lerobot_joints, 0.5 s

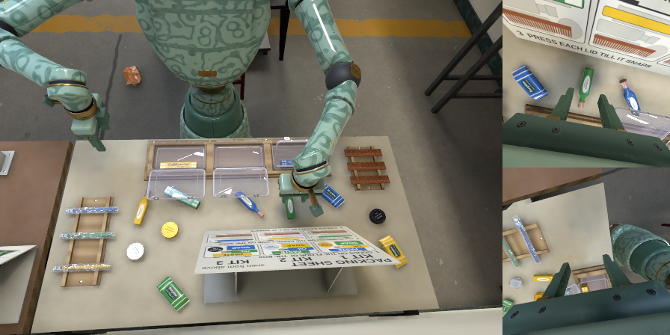R joints 63 63 -63 122 114 -116 4, 396 -290 132, 1 0 -100, -100 0 -1, 60. L joints 66 29 -58 68 99 -116 -110, 574 245 72, 0 0 -100, 0 -100 0, 46. Torso joints 352. Base. Camera 876 56 883, -44 8 -89, 6 100 6
{"right_j1.pos": 63.4, "right_j2.pos": 62.9, "right_j3.pos": -63.4, "right_j4.pos": 121.8, "right_j5.pos": 114.3, "right_j6.pos": -116.2, "right_j7.pos": 3.5, "right_grip.pos": 55, "left_j1.pos": 66.5, "left_j2.pos": 29.1, "left_j3.pos": -58.4, "left_j4.pos": 68.4, "left_j5.pos": 98.6, "left_j6.pos": -115.5, "left_j7.pos": -110.4, "left_grip.pos": 41, "t1.pos": 351.9, "forward.pos": 0.0, "left.pos": 0.0, "turn_left.pos": 0.0}

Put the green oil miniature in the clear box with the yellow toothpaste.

{"right_j1.pos": 63.4, "right_j2.pos": 62.9, "right_j3.pos": -63.4, "right_j4.pos": 121.7, "right_j5.pos": 114.3, "right_j6.pos": -116.2, "right_j7.pos": 3.5, "right_grip.pos": 55, "left_j1.pos": 64.2, "left_j2.pos": 27.9, "left_j3.pos": -58.3, "left_j4.pos": 65.8, "left_j5.pos": 94.6, "left_j6.pos": -111.4, "left_j7.pos": -113.7, "left_grip.pos": 41, "t1.pos": 351.9, "forward.pos": 0.1, "left.pos": 0.0, "turn_left.pos": 0.0}
